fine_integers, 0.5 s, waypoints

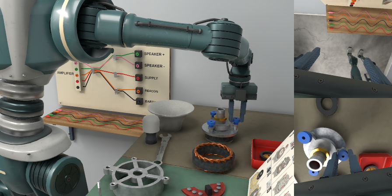R 455 -491 83, 0 0 -100, 42 -91 0, 25. L 443 372 251, 0 0 -100, 0 -100 0, 110. Base. Camera -543 -737 481, 81 49 -31, 51 -86 -2
45517,-49114,8270,-30675,-6712,-19,2493,44251,37188,25068,31413,5,-8,11000,0,0,0

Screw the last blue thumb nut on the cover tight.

45407,-49098,8204,-31133,4151,-51,1906,44241,37178,25089,31412,7,-9,11000,-3,3,2
